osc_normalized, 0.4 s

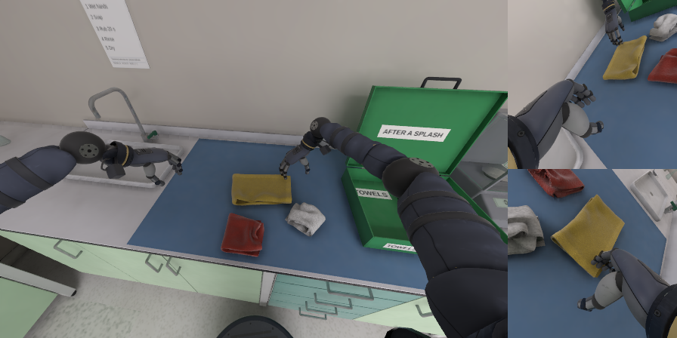R 638 -244 957, -4 -22 -98, 3 98 -22, 80, tips 15 -1 124, 21 94 125, 4 94 125, -13 95 122, -27 92 108. L 551 230 1075, 9 -11 -99, -65 75 -14, 45, tips 15 -17 124, 21 -77 125, 4 -77 126, -13 -78 122, -28 -80 109. Base. Head -6 43. Camera 133 -8 1477, 73 -7 -68, -10 -100 0

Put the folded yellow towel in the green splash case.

[-0.108, 0.204, 0.117, 0.376, -0.100, 0.002, -0.67, 0.000, 0.000, 0.000, 0.000, 0.000, 0.000, 0.000, 0.000, 0.000, 0.000, 0.000, 0.000, 0.000, 0.000, 0.000, 0.000, 0.000, 0.000, 0.000, 0.000, 0.000, 0.05, 0.000, 0.000, 0.000, 0.000, 0.000, 0.000, 0.000, 0.000, 0.000, 0.000, 0.000, 0.000, 0.000, 0.000, 0.000, 0.000, 0.000, 0.000, 0.000, 0.000]
